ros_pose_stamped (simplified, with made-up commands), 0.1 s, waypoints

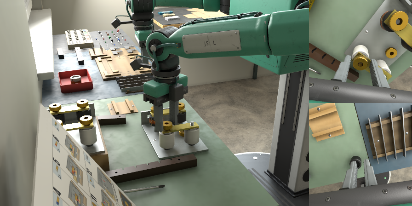R 496 -134 122, 0 1 -100, -19 -98 -1, 15. L 575 237 82, 1 0 -100, -93 -38 -1, 40. Base. Camera 879 964 504, -32 -85 -42, -93 37 -3
right_pose: {position: {x: 0.4963, y: -0.1342, z: 0.1219}, orientation: {x: -0.995, y: 0.097, z: 0.002, w: 0.005}}
right_gripper: {position: 0.0145}
left_pose: {position: {x: 0.5746, y: 0.2373, z: 0.0823}, orientation: {x: -0.830, y: 0.558, z: -0.002, w: 0.003}}
left_gripper: {position: 0.0403}
base: {forward: 0.0000, left: 0.0000, turn_left: 0.000}

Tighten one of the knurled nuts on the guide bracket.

right_pose: {position: {x: 0.4961, y: -0.1342, z: 0.1227}, orientation: {x: -0.995, y: 0.101, z: -0.002, w: 0.001}}
left_pose: {position: {x: 0.5749, y: 0.2372, z: 0.0826}, orientation: {x: -0.992, y: 0.123, z: -0.001, w: 0.002}}
